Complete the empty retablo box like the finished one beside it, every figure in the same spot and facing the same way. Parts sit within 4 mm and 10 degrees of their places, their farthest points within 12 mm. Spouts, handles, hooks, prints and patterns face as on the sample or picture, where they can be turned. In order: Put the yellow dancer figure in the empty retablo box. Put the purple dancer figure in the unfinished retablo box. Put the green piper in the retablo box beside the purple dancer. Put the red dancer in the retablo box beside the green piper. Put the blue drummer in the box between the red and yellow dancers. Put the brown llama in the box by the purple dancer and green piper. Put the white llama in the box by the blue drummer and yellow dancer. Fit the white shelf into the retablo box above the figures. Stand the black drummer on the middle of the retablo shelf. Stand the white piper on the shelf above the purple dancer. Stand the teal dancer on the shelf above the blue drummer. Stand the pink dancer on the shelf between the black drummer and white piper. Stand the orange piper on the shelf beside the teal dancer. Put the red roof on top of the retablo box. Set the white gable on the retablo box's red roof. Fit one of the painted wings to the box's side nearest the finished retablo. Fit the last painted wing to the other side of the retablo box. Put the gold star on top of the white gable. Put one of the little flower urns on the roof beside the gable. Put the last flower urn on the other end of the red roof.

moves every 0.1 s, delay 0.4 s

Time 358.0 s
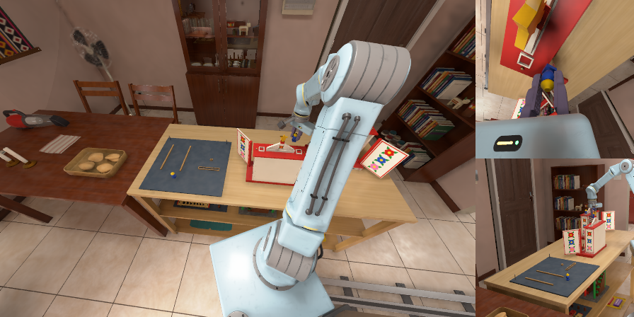C549 R566623388499600499437500578019e554529321 E481549

hold
hold
hold
hold
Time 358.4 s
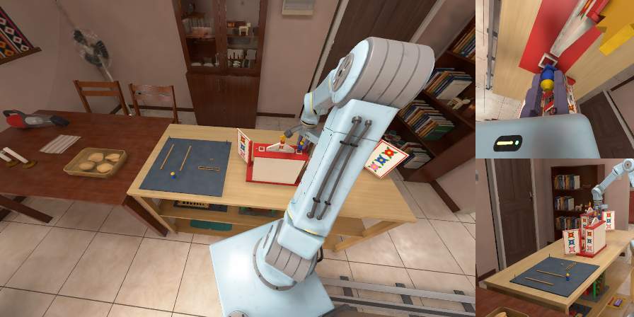C549 R570626380499600499437500578019e556527316 E481549

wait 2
R499502500500499500500
R499505500500498500500
R499507500
R500509500500499500500
R500509500
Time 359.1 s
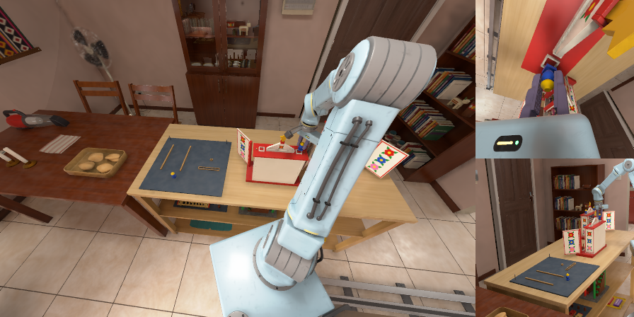C549 R570626379499600499437500578019e556526315 E481549

R500508500
hold
hold
R500502500500500500510
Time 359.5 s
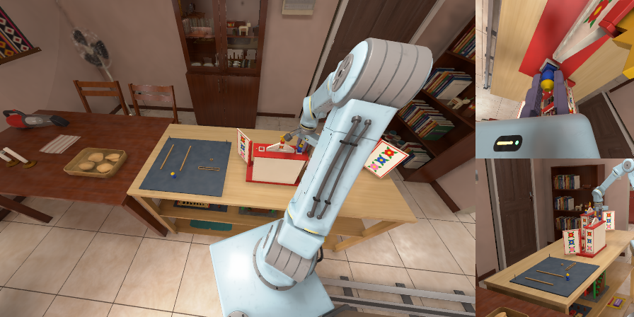C549 R570629379499600499435500576019e556527317 E481549

R500500500500500500507
R499496500
R499490501
R499484501
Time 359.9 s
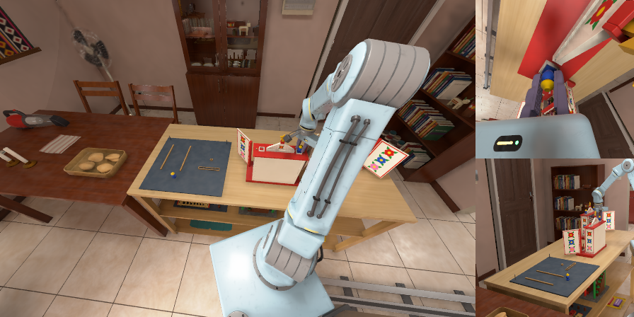C549 R570630379499600499435500576019e557528318 E481549

R500480501
R500482500
R500488500
hold
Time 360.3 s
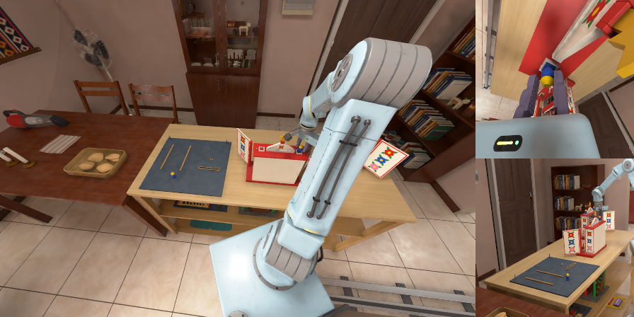C549 R569628379499600499435500576026e556527317 E481549

hold
R500500500
hold
R499500501
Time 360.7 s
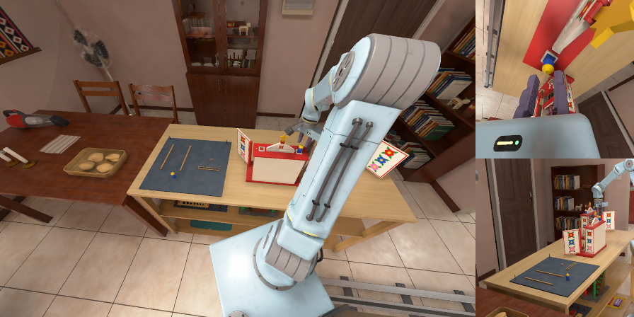C549 R569621379499600499435500576026e554525313 E481549

R496499504
R492499508
R484498515500498500500
R476498521500496500500
R466499524500494500500
R458500524500491500500
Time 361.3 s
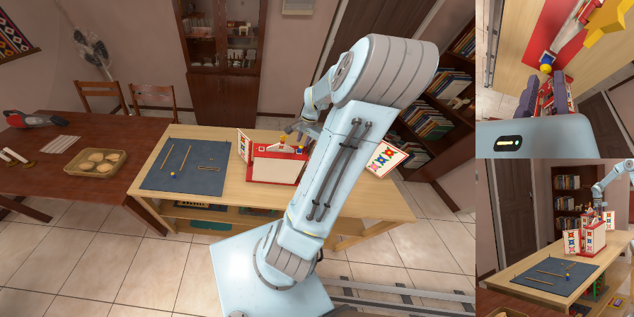C549 R568621381499600499435500576026e554525314 E481549

R452502520500488500500
R450504516500485500500
R450506511500483500500
R449509507500483501508e489507513
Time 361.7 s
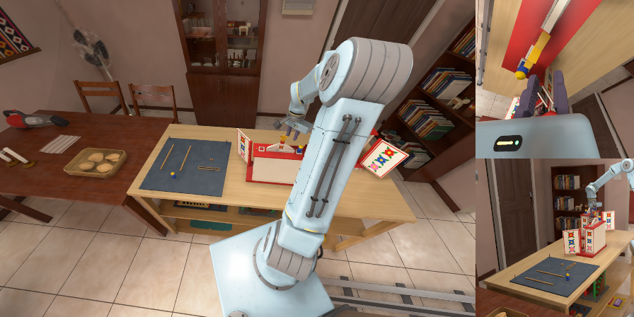C549 R556620390499600499430501571026e551527319 E481549

R449511504500484501500e489507513
R449513502500484500500
R450515499501485500500
R450517496501486500500
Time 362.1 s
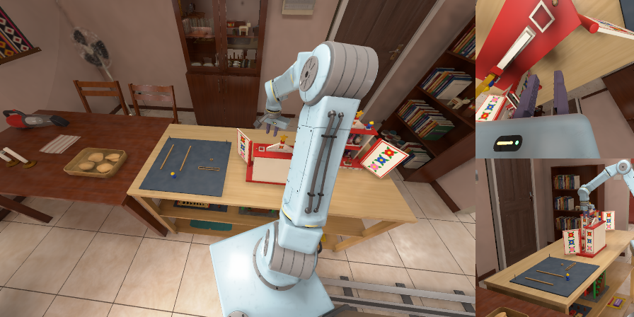C549 R534622395500600498415501553026e545530326 E481549

R451517495500486500500
R451519494500486500500
R452519494500487501500
R453520493500487501500
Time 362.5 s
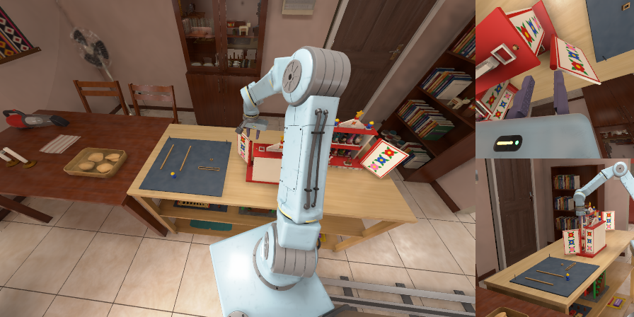C549 R512628395500600498405500532034e539533331 E481549

R452521493500487500500e477515515
R452521493500488500500e476517515
R453521493501488500500e474518514
R452521493501488500500
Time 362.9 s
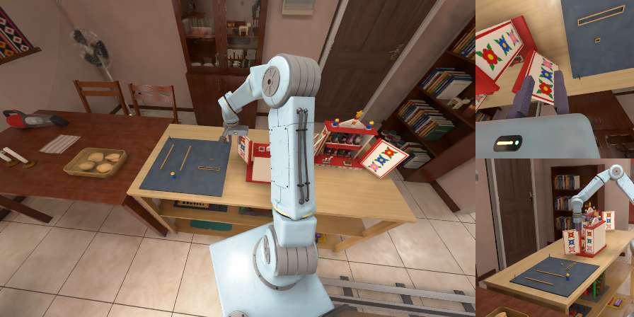C549 R490636392500600498401500511034e529538337 E481549

R453521492500488500500
R453522492500488500500
R453522492500488500500
R453522491500488501500
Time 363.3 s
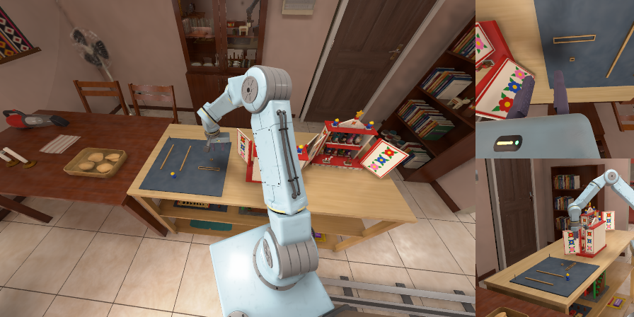C549 R469646389500600499400500492034e518545344 E481549

R453522491500489501500
R454522491500491500500
R454522491500494500500
R454523491501495500500
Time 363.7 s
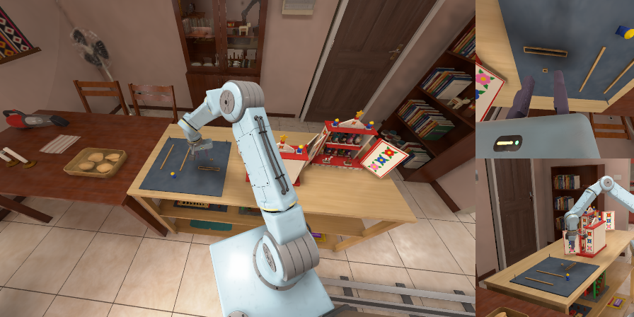C549 R448656385501600498404500473034e504555348 E481549

R455523492
R455523491500498501500e469535497
R461520492e475532497
R469517494
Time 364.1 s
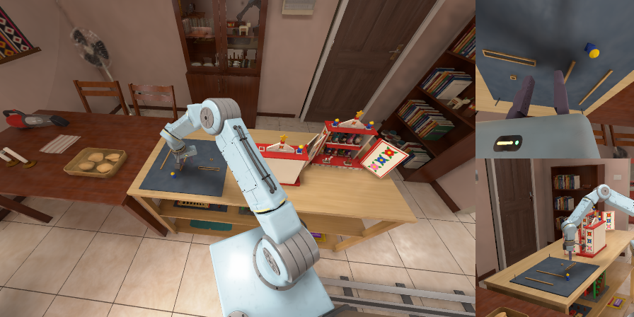C549 R428665381501600498408500462034e489567349 E481549

R478511496
R487507498
R495503500
R498501500
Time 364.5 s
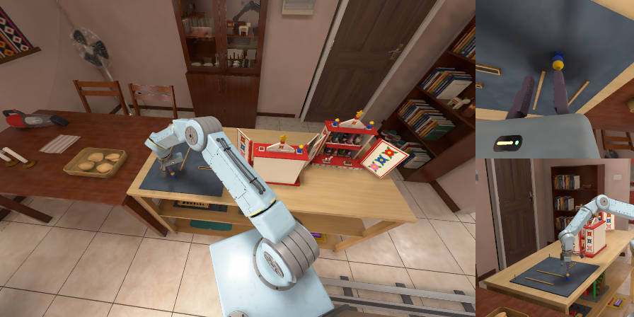C549 R410675377500600498409500459034e475581347 E481549

hold
hold
hold
hold
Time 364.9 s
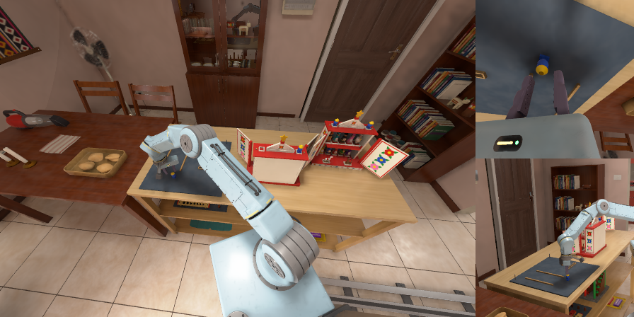C549 R405678376500600499409500459034e470588346 E481549

hold
R504505501500501500500
R507509502500502499500
R506514502500502499500
R503516501
R503514501
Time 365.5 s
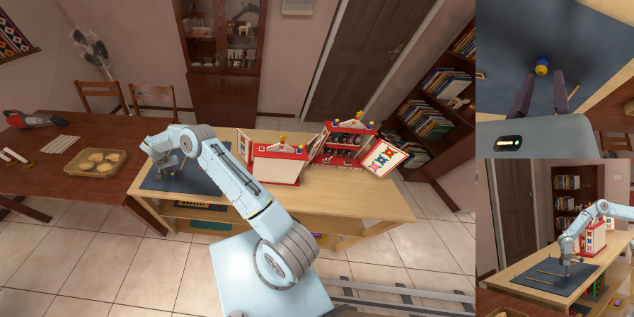C549 R404678376500600499409499459034e469588346 E481549

R503510501
R502505501
hold
hold
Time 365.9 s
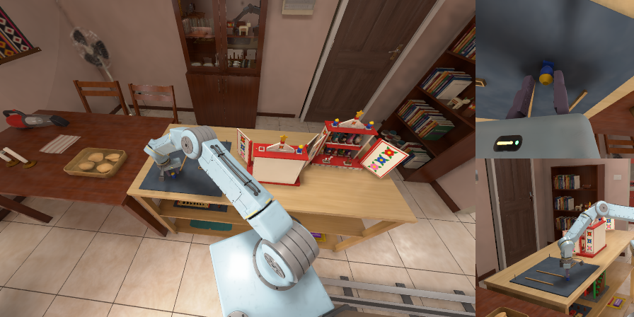C549 R407684377501600499408500461034e470590347 E481549

R499500500500500501466
hold
hold
hold
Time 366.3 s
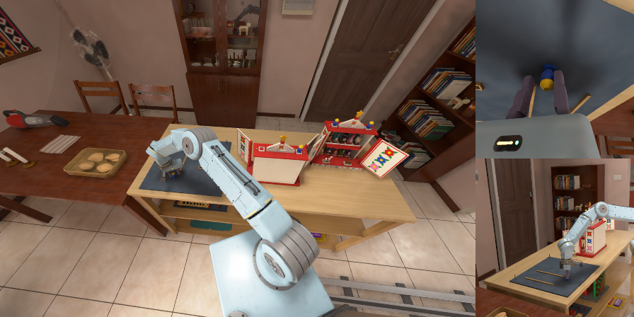C549 R408686377501600499408500461034e470592347 E481549

hold
hold
R500498500
R500496500
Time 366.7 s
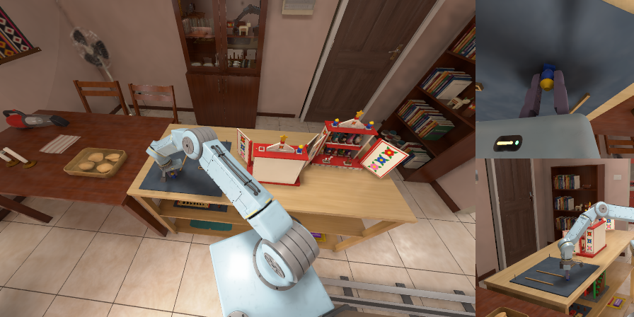C549 R407686377500600499408499461019e470592348 E481549

R501492500
R501488500
R500487500
R499490500
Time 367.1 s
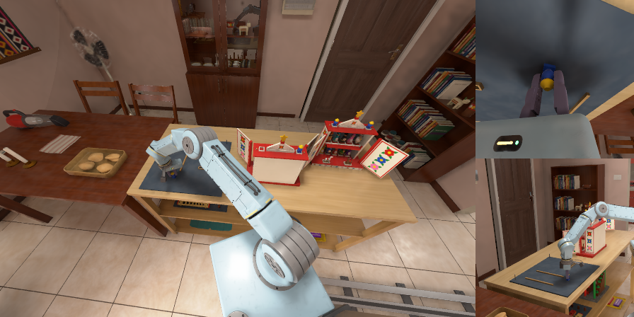C549 R407685377500600499408499461019e470591348 E481549

R500494500
hold
hold
hold
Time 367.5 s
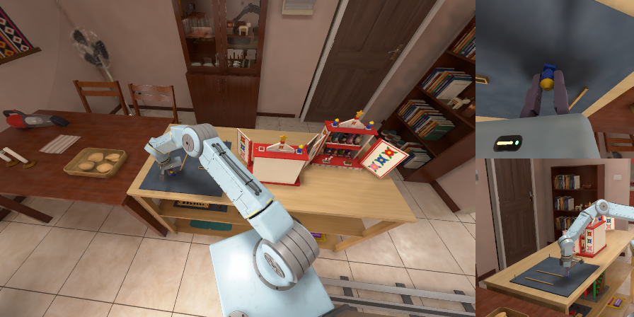C549 R407681377500600499408499461019e471588347 E481549

hold
R500496503500502500500
R503491508500503500500
R510483512500506500500
R518477513500509500500
R525475511499510500500
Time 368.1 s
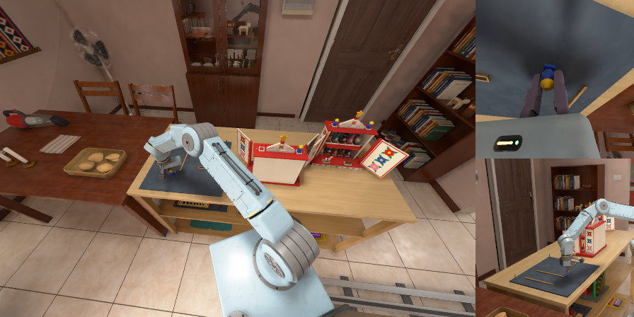C549 R407680377500600499408499461019e471587347 E481549

R529477508499511500500
R526482504500509500500
R520487501500507500500e518482502
R517490501500506500500
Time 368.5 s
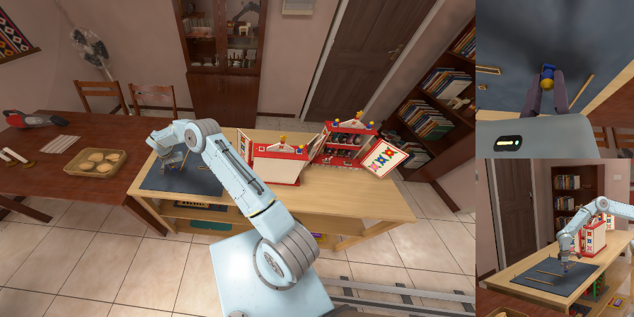C549 R412673382500600499405499470019e475582348 E481549

R519489502499506500500
R526484501499508500500
R535481501500511501500
R541478501500514501500
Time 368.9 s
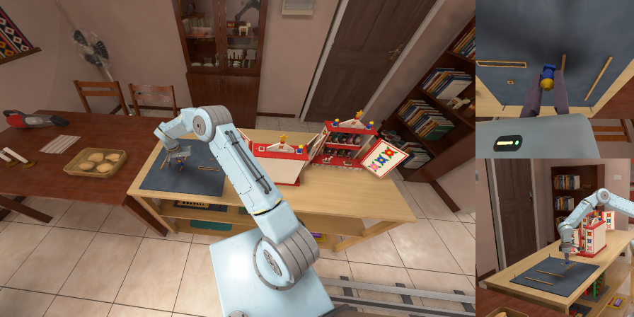C549 R422665384499600498401499483019e483572349 E481549

R543478501499515500500
R538481501499513500500
R530486501500510500500
R522491501500507499500
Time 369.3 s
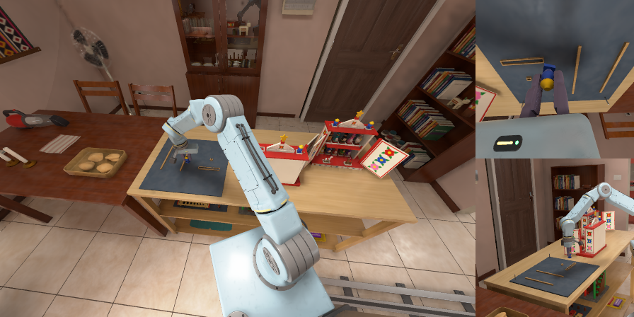C549 R434658385498600498400498496019e492562348 E481549

R517493500499506499500
R520492501500507500500
R527488501500509500500
R537485500500512500500
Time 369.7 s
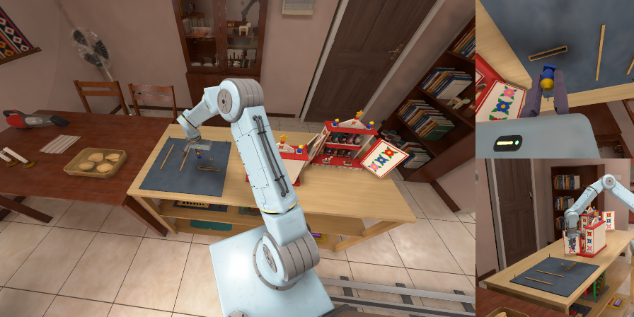C549 R450650385497600498401498516019e503551345 E481549

R544483500500515500500e528480488
R545483500499515500500
R539486501499513500500
R528490501500510499500
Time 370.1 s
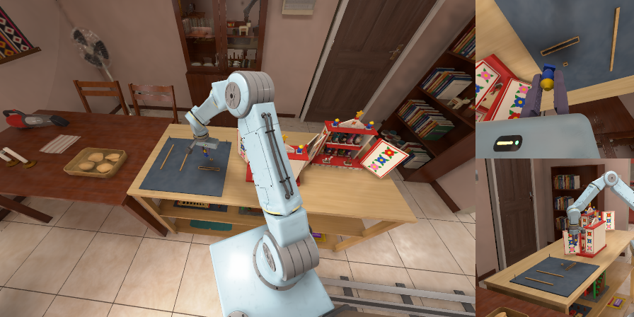C549 R460646386498600498404498527019e509546342 E481549

R520492500500507499500
R518493500500507500500
R522493500500508500500
R531490500500511499500
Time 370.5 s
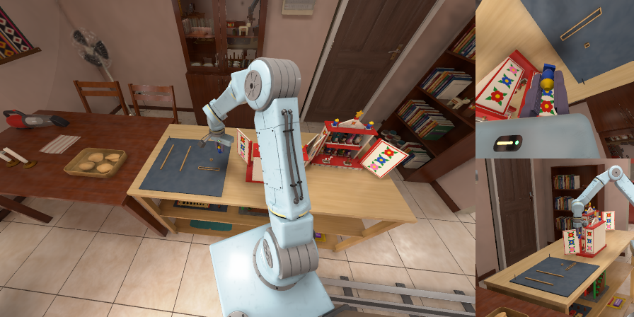C549 R478639386497600498412498547019e520538336 E481549

R539486501500514499500
R544485500499515500500
R544485500499515500500
R537488500500514499500
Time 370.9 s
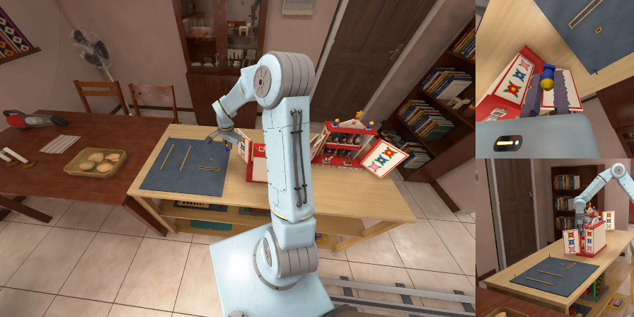C549 R488636386498600499418499557019e525535333 E481549

R527491499500510499500
R519494500500507499500
R518495500500507500500
R521494499500509500500
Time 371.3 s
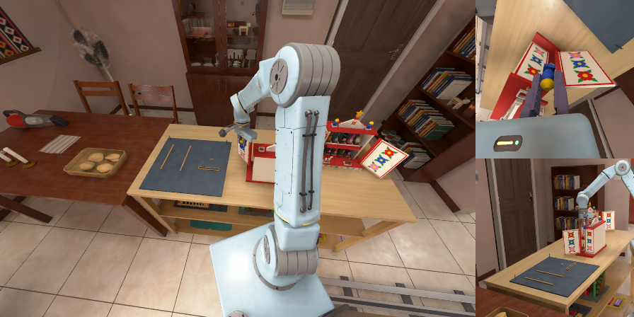C549 R506629387498600499433500574019e532530326 E481549

R527493498500511499500
R526496496500511499500
R520500494499510500500
R512503493500508500500
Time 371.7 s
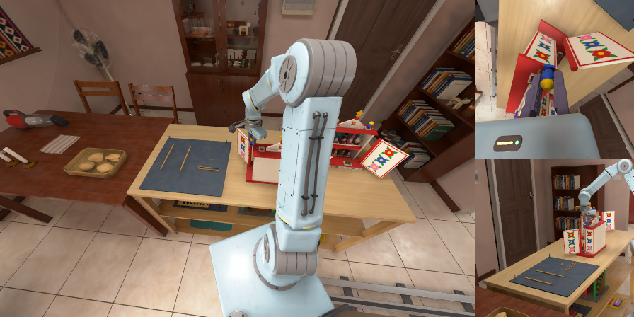C549 R516626387499600499444500583019e535528323 E481549

R504505494500505499500
R500504495
hold
R500500500
